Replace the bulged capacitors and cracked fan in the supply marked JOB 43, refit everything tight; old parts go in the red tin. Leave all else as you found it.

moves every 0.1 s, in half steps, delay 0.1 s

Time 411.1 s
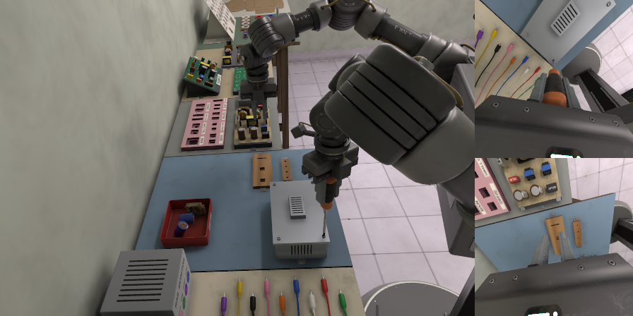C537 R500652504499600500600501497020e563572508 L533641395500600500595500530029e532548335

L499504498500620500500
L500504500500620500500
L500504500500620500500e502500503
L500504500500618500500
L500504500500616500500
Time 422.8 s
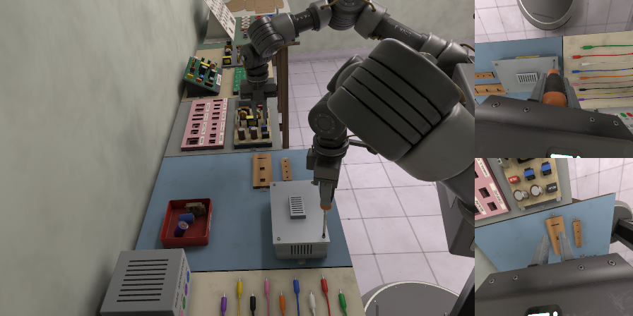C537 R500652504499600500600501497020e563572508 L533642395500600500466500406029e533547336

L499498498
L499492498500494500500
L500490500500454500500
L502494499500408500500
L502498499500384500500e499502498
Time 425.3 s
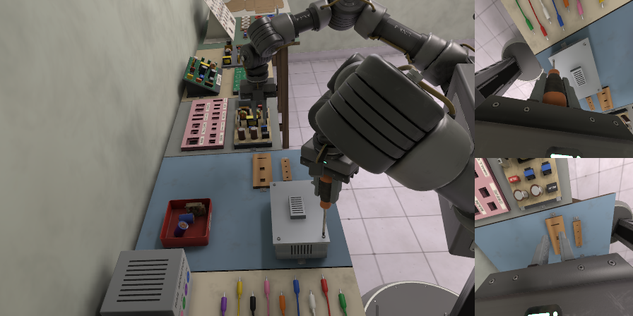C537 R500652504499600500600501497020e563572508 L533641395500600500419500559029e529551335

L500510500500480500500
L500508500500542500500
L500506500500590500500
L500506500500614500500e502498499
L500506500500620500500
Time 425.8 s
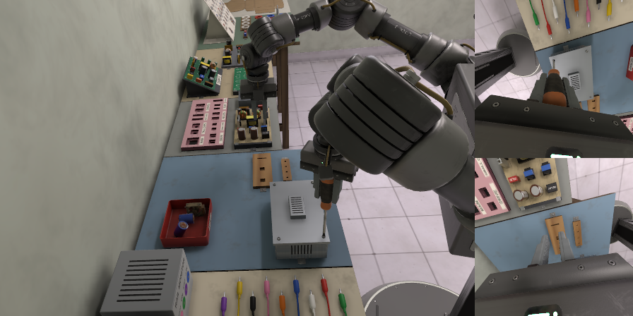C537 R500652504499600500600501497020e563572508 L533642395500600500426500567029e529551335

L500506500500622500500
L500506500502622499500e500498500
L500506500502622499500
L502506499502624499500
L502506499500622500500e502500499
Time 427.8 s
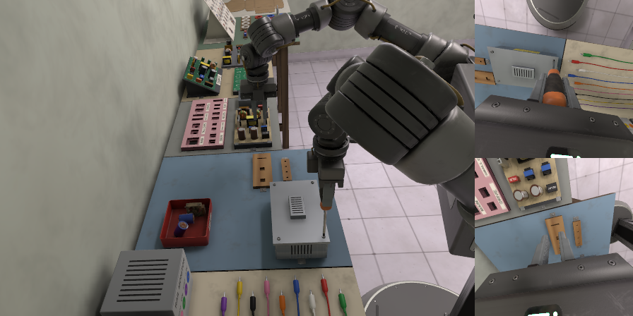C537 R500652504499600500600501497020e563572508 L533642395500600500473500404029e532548336

hold
hold
L500498500
L500492500500492500500
L500490500500452500500
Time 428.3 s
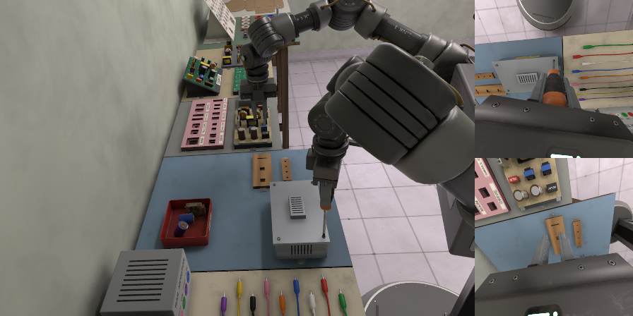C537 R500653504499600500600501497020e563572508 L532641395500600500469500405029e532548335

L502494499500410500500e502498499
L502498499500386500500
L502500499500382500500
L500500500500382500500e497502499
L500500500500382500500
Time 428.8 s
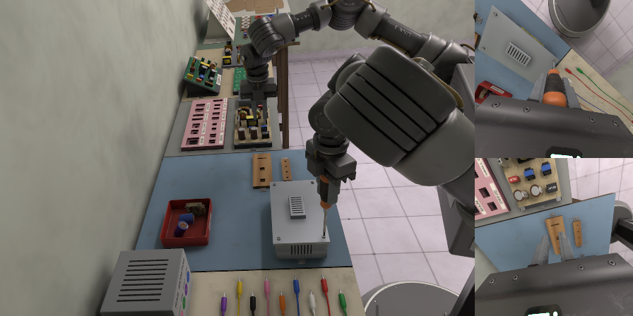C537 R500652504499600500600501497020e563572508 L533641395500600500559500419029e532548335

L503500501500380500500
L503500501500382500500e500502500
L500500500500380500500
L500500500500380500500
L501500502500382500500e498502501
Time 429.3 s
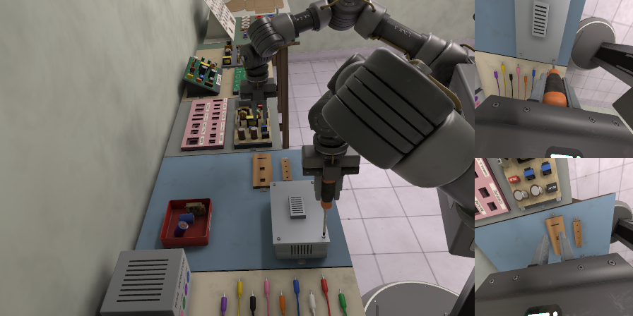C537 R500652504499600500600501497020e563572508 L533641395500600500599500514029e531550335

L500500500500380500500
L500498500500380500500
L500500500500380500500e498502501
L500500500500382500500
L501500502500382500500
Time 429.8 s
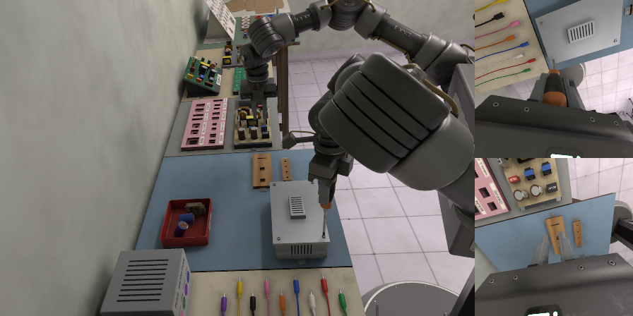C537 R500652504499600500600501497020e563572508 L533641395500600500535500594029e530550335

L501500502500380500500e498502504
L500500500500380500500
L499498498500380500500
L500498500499380498500e498502501
L500500500499380498500
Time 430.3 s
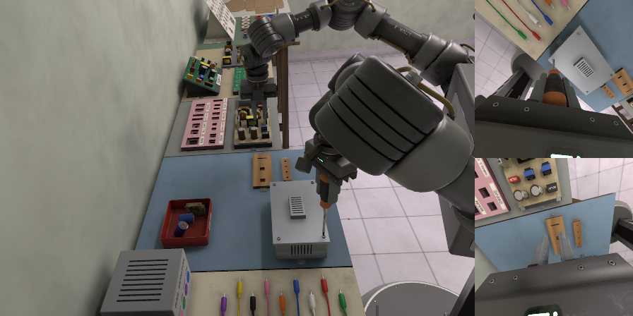C537 R500652504499600500600501497020e563572508 L533641395500600500433500574029e529551335

L500502500500390500500
L500506500500426500500
L500510500500480500500
L500508500500544500500e502498503
L500506500500592500500e505494501
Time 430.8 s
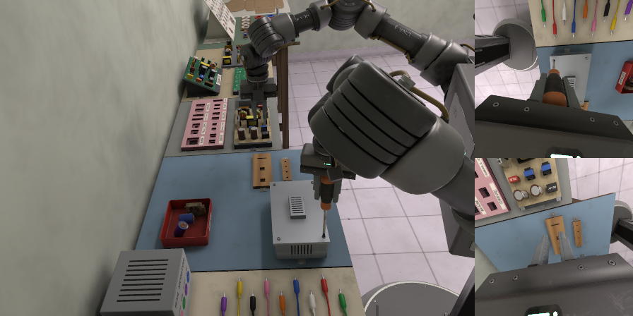C537 R500652504499600500600501497020e563572508 L533642395500600500409500542029e528552335

L500506500500616500500
L500506500500620500500
L500506500500622500500e500500500
L500506500502624499500
L502506499502620499500
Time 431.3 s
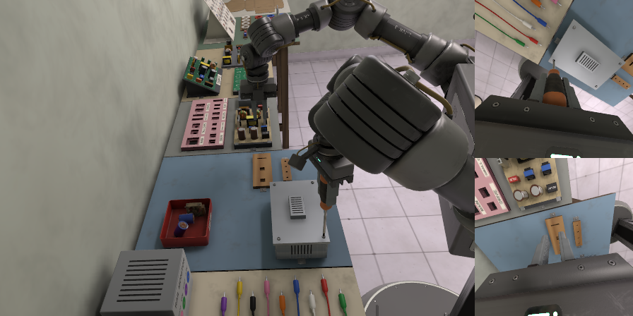C537 R500652504499600500600501497020e563572508 L533642395500600500492500600029e529551335

L502506499502622499500e502498499
L500506500502622499500
L500506500500622500500
L500506500500620500500e500500500
L499506498502620499500
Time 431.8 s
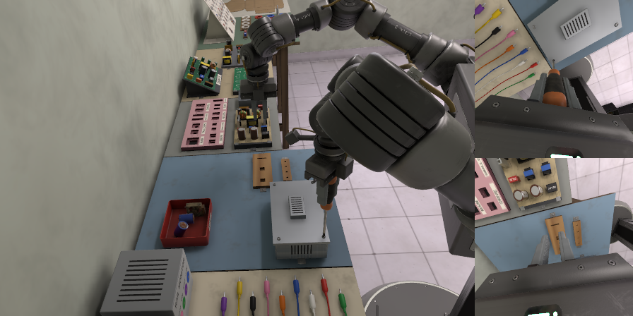C537 R500652504499600500600501497020e563572508 L533642395500600499583500555029e530550336

L499506498502622499500e501498497
L499506498502622499500
L500506500500624500500
L500506500500622500500e501498502
L500506500500620500500
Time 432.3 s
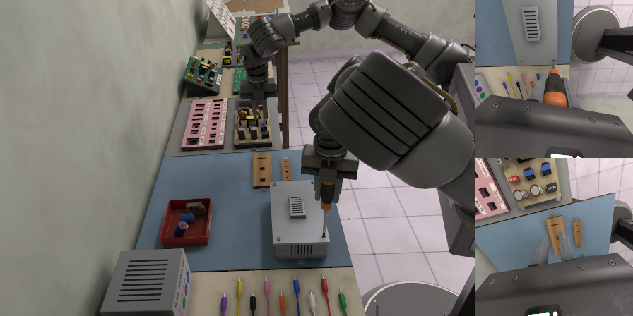C537 R500652504499600500600501497020e563572508 L533642395500600500587500452029e530549335

L499506498500620500500
L499506498500622500500e503500501
L499506498500622500500
L500506500500622500500
L498506501500614500500e500498504
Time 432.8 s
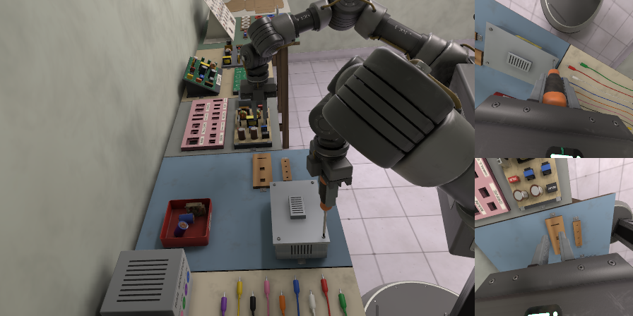C537 R500652504499600500600501497020e563572508 L533642395500600500500500400029e531549335

L498506501499576498500
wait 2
L500506500500502500500
L500504500
L500498500
L499492498500494500500
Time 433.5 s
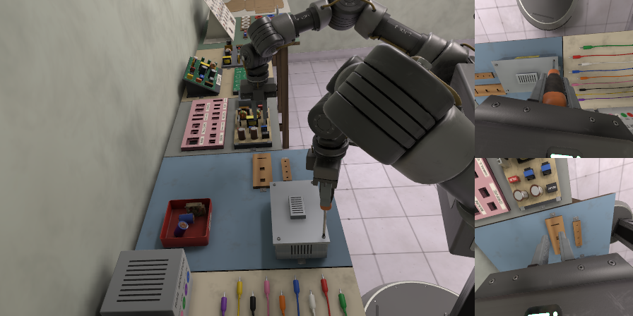C537 R500652504499600500600501497020e563572508 L532642395500600500467500405029e531548336

L502490499500454500500
L502494499500408500500
L502498499500386500500e499502498
L500500500500380500500
L500500500500382500500
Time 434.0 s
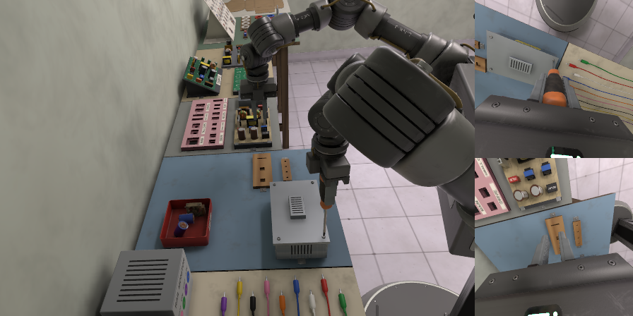C537 R500652504499600500600501497020e563572508 L533641395500600500531500405029e531549335

L502500499500382500500e499502498
L502500499500382500500
L503500501500380500500
L501500502500380500500e498502501
L500500500500382500500
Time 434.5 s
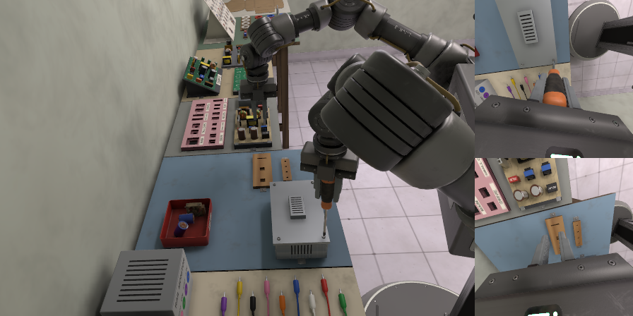C537 R500652504499600500600501497020e563572508 L533641395501600500598499482029e530550335

L500500500500380500500
L500500500500380500500e497502502
L501500502500380500500
L501498502498382501500
L500500500500380500500e501502502
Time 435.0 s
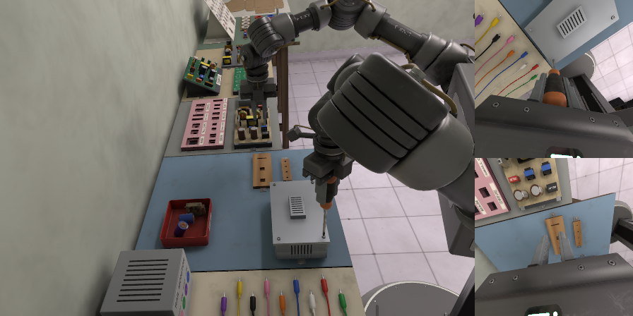C537 R500652504499600500600501497020e563572508 L533641395500600500562500578029e529551335

L500500500500380500500
L500500500500380500500
L500498500500380500500e497502502
L500500500500382500500
L500500500500380500500e498502501
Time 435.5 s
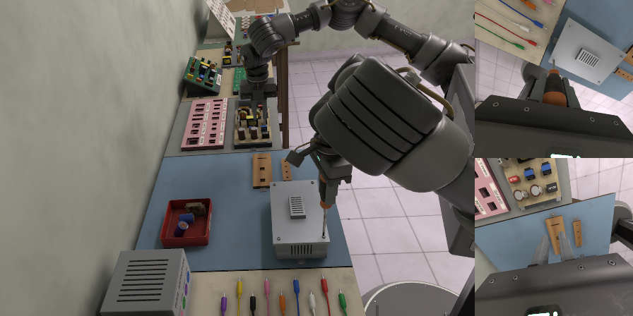C537 R500652504499600500600501497020e563572508 L533641395500600500460500592029e529551335

L500500500500382500500
L500500500500388500500
L500506500500430500500e497504502
L500510500500480500500
L500508500500544500500
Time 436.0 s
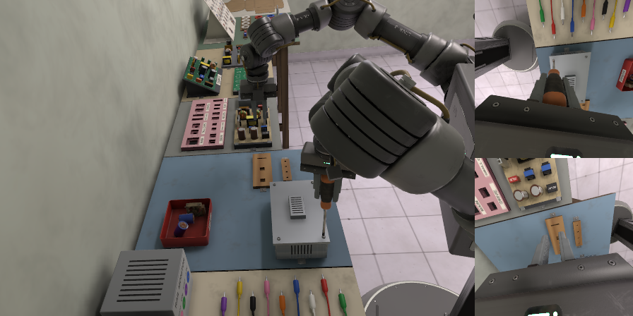C537 R500652504499600500600501497020e563572508 L533642395500600500405500531029e528552335

L500506500500594500500e500500500
L500506500500618500500
L500506500500622500500e502498499
L500506500500624500500
L500506500500624500500
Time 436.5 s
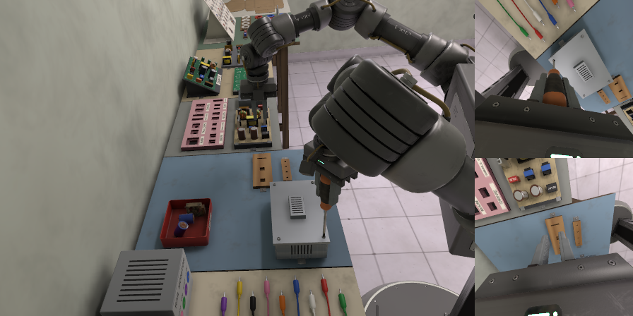C537 R500652504499600500600501497020e563572508 L533642395500600500462500592029e529552335

L500506500502626499500e502498499
L499506498502624499500
L502506499502624499500
L502506499500624500500e500500500
L500506500500626500500
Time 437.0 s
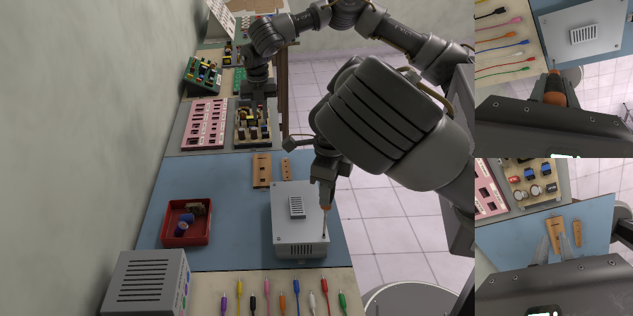C537 R500652504499600500600501497020e563572508 L533642395500600500565500576029e529551335

L500506500500620500500
L500506500500580500500e500500500
hold
hold
hold
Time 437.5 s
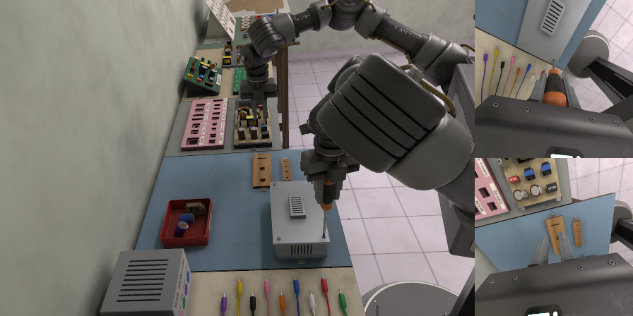C537 R500652504499600500600501497020e563572508 L533642395500600500598500521029e530551335

L500506500500528500500
L499506498500548500500
L499506498502558499500
L499506498500556500500
L500506500500540500500e502496503
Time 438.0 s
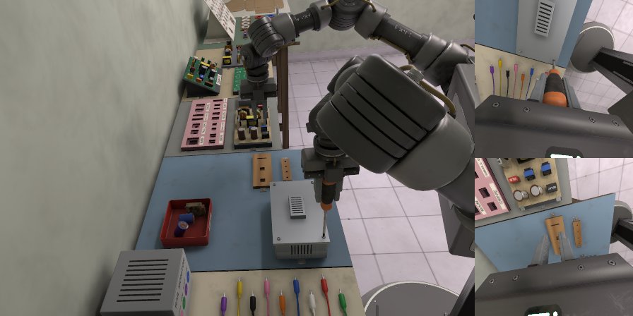C537 R500652504499600500600501497020e563572508 L533642395500600500600500493029e529551335

hold
hold
hold
R500500500500500500535 L500496500500504500500
L500486500500500500500
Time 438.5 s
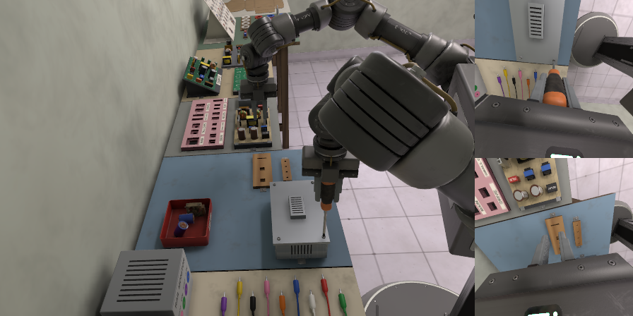C537 R500652504499600500600501497020e563572508 L533642395500600500599500483029e530550335

L500472500500502500500
L501458502500502500500
R502498499 L501454506501494497500
L495452515505486493500
L485468534510470485500
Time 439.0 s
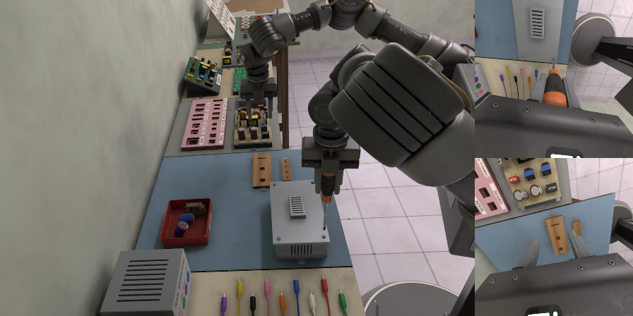C537 R500652504499600500600501497055e563572508 L533633396502600501599498486029e534547333

L478490554516454475500
R503498489493502500500 L474506568517444469500
R508492477484504500500 L470510572521440467500
R516480456472506500500 L471512574521438467500e452562493
R523470436461508500500 L471510574522438469500
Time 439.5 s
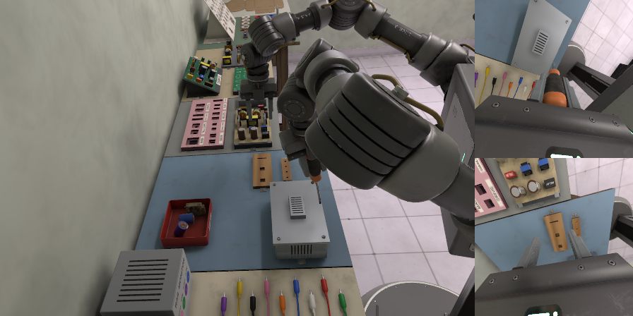C537 R501652501499600495600500495055e564572510 L527632409520596517594477523029e525556333

R527464422452508500500 L469510575522436469500
R528462417447510500500 L468508576521438467500
R527460418446510499500 L467508574521438467500
R527458418446510499500 L466508573521440467500
R528456417444510500500 L468506565521444472500
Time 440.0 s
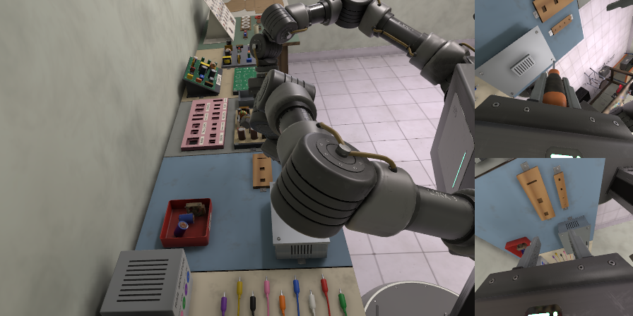C537 R508642480497587451599496487055e575580529 L518635431527582551553443563029e512578332

R528456420447510500500 L473504553517454477500
R525460423452510500500 L481502539512466484500
R520470431458508499500e522568538 L489502525507480489500
R512488440469504499500 L495500512504490495500
R504504447482502501500
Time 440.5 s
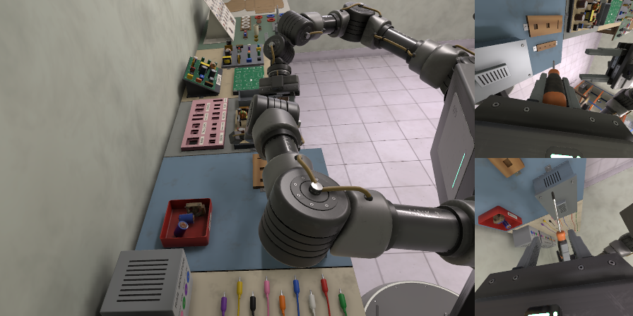C537 R514632461492561421598489482055e581597541 L512636442521571567521430568029e509587332

R500518452491502501500
R497524458 L501500497
R495526459
R496526461
R497522467
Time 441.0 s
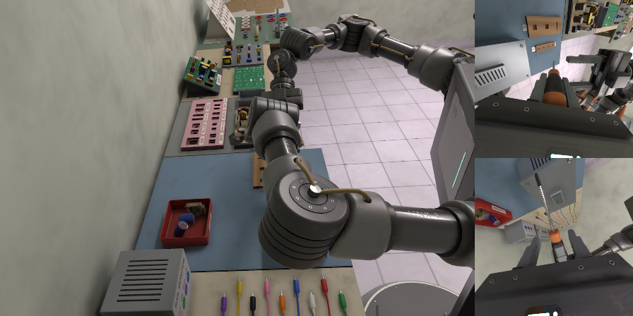C537 R514638449491556418598488482055e576604539 L512636442521571568520429568029e509587332

R499518475
R499510487
R500504496
hold
hold
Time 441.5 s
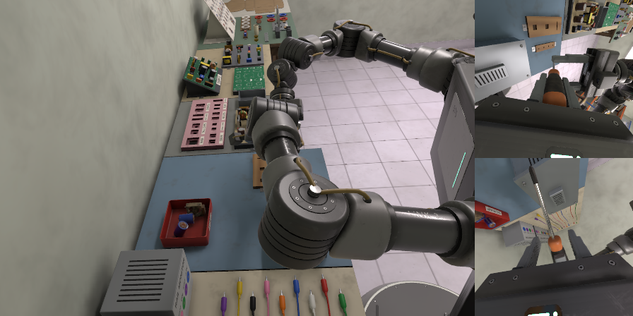C537 R513641445491556418598488482055e574605537 L512636442521571568521429568029e509587332

R500500500500500500460
R500500500500500500460
R502500499500500500460
R502498499500500500460
R500498500500500500464
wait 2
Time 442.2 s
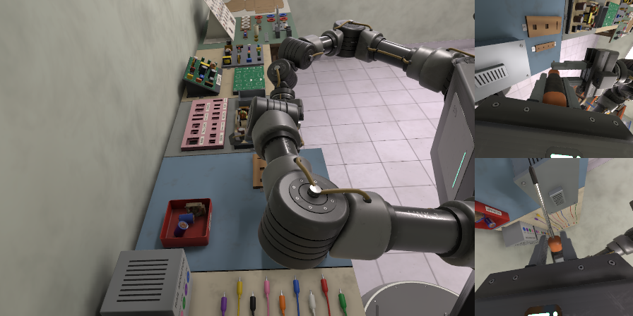C537 R513641444491556418598488482025e574605537 L512636442521571568520429568029e509587332

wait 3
L500500500500498500526
hold
hold
L500500500500500500500
L502500499
hold
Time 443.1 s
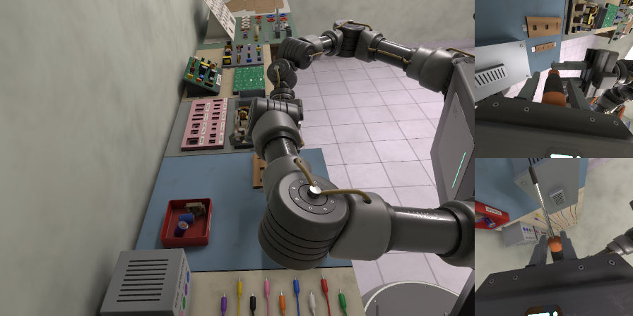C537 R513641445491556418598488482025e574605537 L512636442520571568520429568055e509587332

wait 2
B500500505
B500500519
B500500538
R499500494 L499500494 B500500551
L498500492 B500500553
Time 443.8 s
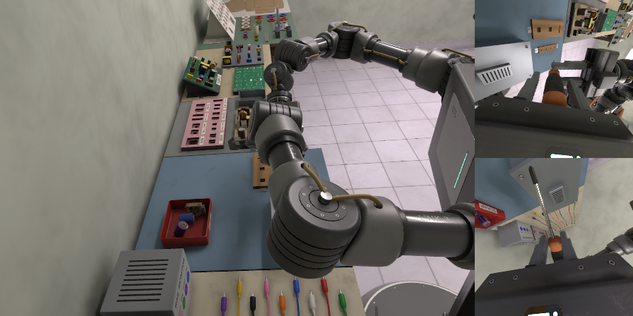C537 R510641436497556417599488489025e561605531 L509636433515571569515429569055e516587320

B500500543
B500500526
hold
R502498508 L502500508
hold
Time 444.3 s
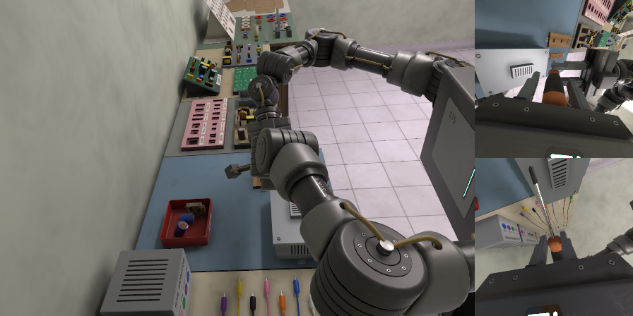C537 R507641422506556417599488500025e550605524 L506636418508571570508429570055e523587310

hold
hold
hold
hold
hold
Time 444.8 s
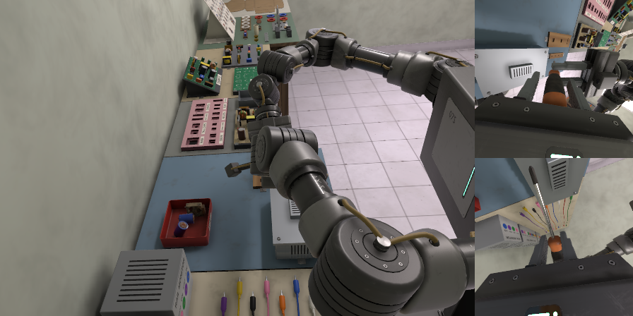C537 R507641422506556417599488499025e551605524 L506636419508571570508429570055e523587310

R500500500
hold
L501498497
L500492493
L499482482
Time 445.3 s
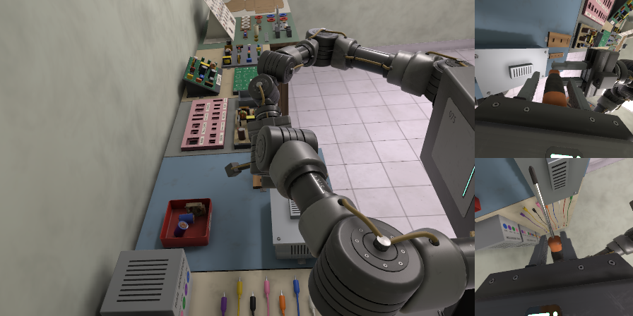C537 R507641422506556417599488499025e551605524 L506636419508571570508429570055e523587310

L496466465
R500500500 L494450450
R493502508502506496500 L493438439
R482508522506516494500 L493434435
R465516543509530488500 L493432435
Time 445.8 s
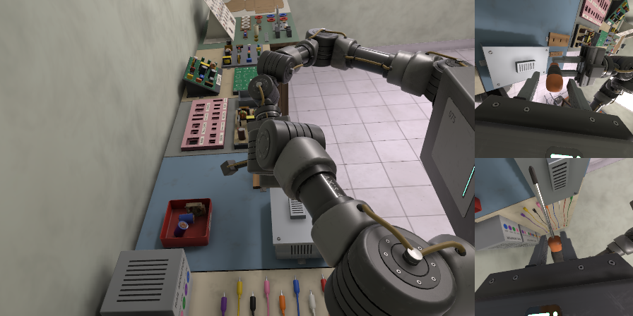C537 R506641423506556418599487498025e551605524 L505626409508571570508429570055e528583302

R448524562515542482500 L494432437
R434532582519554477500 L493436439
R425536594522562474500 L493444444
R422538600524566473500 L496458456
R422538600524566473500 L498474473
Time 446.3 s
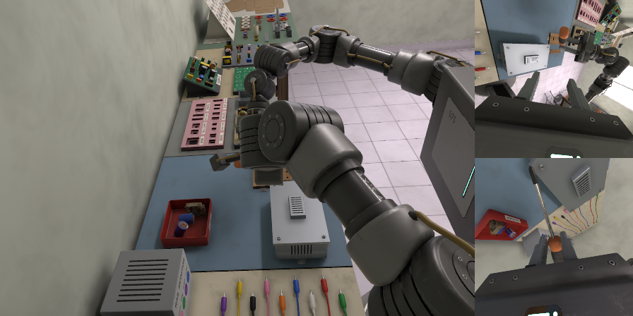C537 R490649443482570431583473451025e554603528 L503608391508570571508429570055e537574291

R423538599524566473500e485476478
R424538601524566473500e479470468 L498498497
R425538603524566473500
R427536602525566474500 L500500500
R433540596525564474500
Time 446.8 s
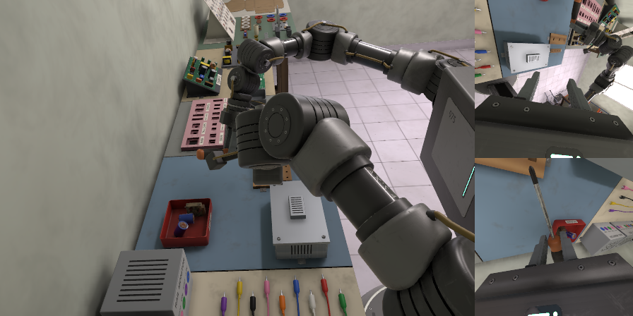C537 R470659469470588462533472410025e547598517 L503606389508571570508429570055e538574291

R440544585521556476500
R456552564516542484500
R471562542513528490500
R485574522506516494500
R493578508
